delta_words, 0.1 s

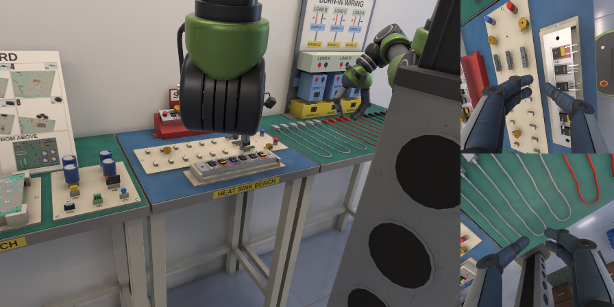R 400 279 925, 0 100 0, 100 0 -2, 24, tips 0 -21 146, 12 20 147, -12 20 147. L 53 320 758, 6 89 44, 23 42 -88, 14, tips 0 16 145, 12 -15 147, -12 -15 147. Base. Camera 392, 3 43 90, 100 -7 0

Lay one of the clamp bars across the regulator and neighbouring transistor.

R right 0 open 1t500499500i500500500m500500500 L right 5 up 1 away 13 tipaway 4 cw 24 tipleft 12 open 1t500500500i500500500m500500500 B500500500
